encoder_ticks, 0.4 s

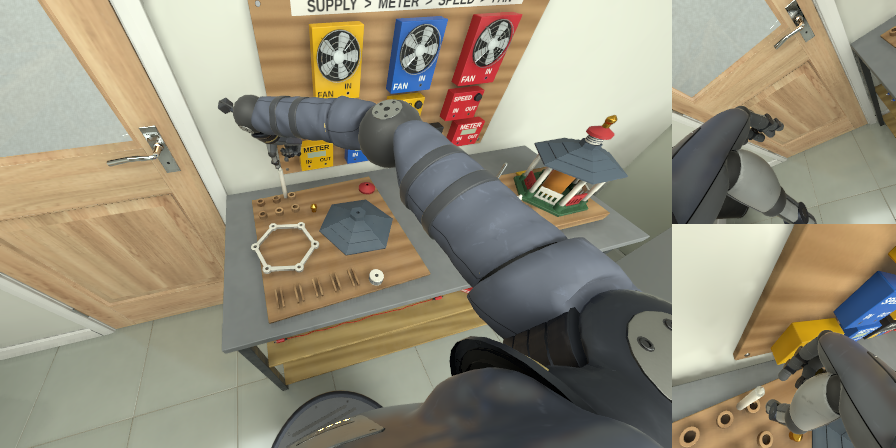R joints 93 7 -109 45 68 -76 102, 752 -142 160, 11 8 -99, 57 -82 -1, 14, tips 16 27 125, 15 67 126, 6 43 74, -10 40 66, -21 39 59. L joints 91 87 -64 131 82 -83 44, 421 341 312, 0 0 -100, -100 0 0, 96, tips 15 12 123, 21 -106 124, 4 -106 125, -13 -107 122, -28 -104 102. Torso joints 708. Base. Camera 121 -31 596, 59 -27 -76, -41 -91 0
3111,2127,813,2558,2817,1181,3205,14,16,27,125,15,67,126,6,43,74,-10,40,66,-21,39,59,3078,3039,1318,3539,2977,1101,2548,96,15,12,123,21,-106,124,4,-106,125,-13,-107,122,-28,-104,102,708,0,0,2048

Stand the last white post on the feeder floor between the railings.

3092,2076,817,2467,2815,1190,3184,14,16,26,125,16,67,126,6,44,74,-10,40,66,-21,39,59,3077,3040,1318,3538,2978,1103,2547,96,15,12,123,21,-106,124,4,-106,125,-13,-107,122,-28,-104,102,708,0,0,2048
